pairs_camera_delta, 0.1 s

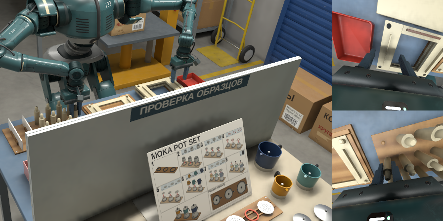R -385 11 1648, -14 80 58, -80 25 -54, 21. L 63 -159 1938, -14 80 58, -80 25 -55, 66. Base. Camera 1067, 14 -80 -58

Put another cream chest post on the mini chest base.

R: position x=+7 y=-20 z=-12 grip=-8 | L: position x=+0 y=+0 z=+0 | base forward=+0 left=+0 turn_left=+0.0
